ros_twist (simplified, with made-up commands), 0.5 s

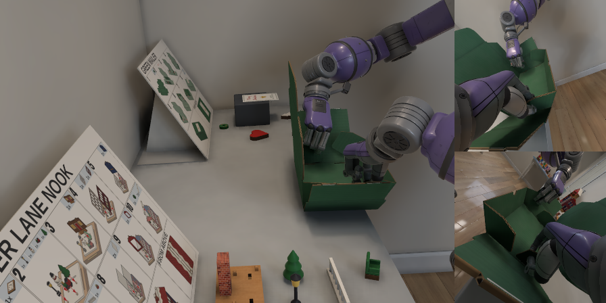R 515 -134 812, 24 4 -97, 2 100 5, 0, tips 16 35 106, 20 49 108, 7 46 60, -10 43 55. L 457 100 836, 1 -12 -99, -25 96 -12, 0, tips 15 -39 124, 24 -51 126, 6 -53 125, -10 -41 61. Base. Camera 707 864 1273, 2 -92 -40, -100 1 -7

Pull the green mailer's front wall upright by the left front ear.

right_twist: {linear: {x: 0.000, y: 0.000, z: 0.000}, angular: {x: 0.00, y: 0.00, z: 0.00}}
right_gripper: {position: 0.000}
right_thumb: {thumb_x: 0.000, thumb_y: 0.000, thumb_z: 0.000}
right_index: {index_x: 0.000, index_y: 0.000, index_z: 0.000}
right_middle: {middle_x: 0.000, middle_y: 0.000, middle_z: 0.000}
right_ring: {ring_x: 0.000, ring_y: 0.000, ring_z: 0.000}
left_twist: {linear: {x: 0.035, y: -0.022, z: -0.032}, angular: {x: -0.03, y: 0.24, z: -0.13}}
left_gripper: {position: 0.000}
left_thumb: {thumb_x: 0.000, thumb_y: 0.000, thumb_z: 0.000}
left_index: {index_x: 0.000, index_y: 0.000, index_z: 0.000}
left_middle: {middle_x: 0.000, middle_y: 0.000, middle_z: 0.000}
left_ring: {ring_x: 0.000, ring_y: -0.004, ring_z: -0.011}
cmd_vel: {linear: {x: 0.000, y: 0.000}, angular: {z: 0.000}}
